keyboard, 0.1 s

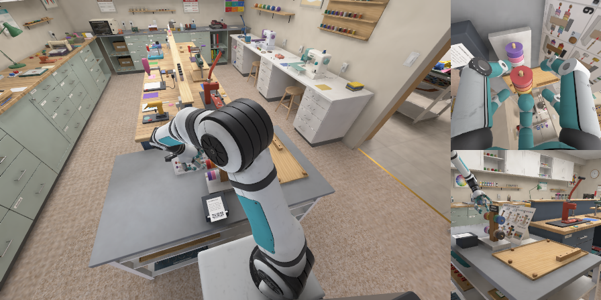R -122 598 524, 44 83 32, 58 -54 60, 60, tips 0 -53 147, 50 -17 147, 24 33 146, 13 -17 94, -39 -12 147. Base. Camera 843, 0 71 70, 100 0 0

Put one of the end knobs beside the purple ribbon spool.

> d13 r17 w4 k3 j3 x1
